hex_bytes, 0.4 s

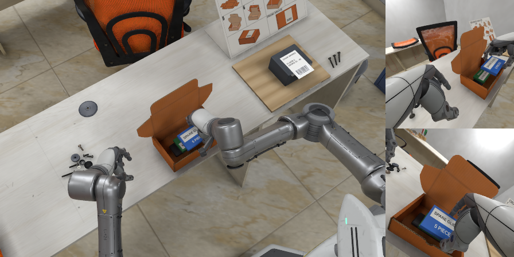R 3 1182 615, -7 99 11, -59 -13 80, 40, tips 12 11 134, 16 86 135, 7 48 68, -11 46 60. L -211 1157 477, 42 90 8, 19 0 -98, 31, tips 13 -18 134, 16 -83 136, 7 -47 80, -11 -44 71. Base. Camera 1302, -1 88 47, 100 1 0

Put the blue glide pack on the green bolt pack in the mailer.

83A8177FF7FA806806C268008008008008008008008008008008008008067FF800800800800B38800800800800800800800800800800800800800800800
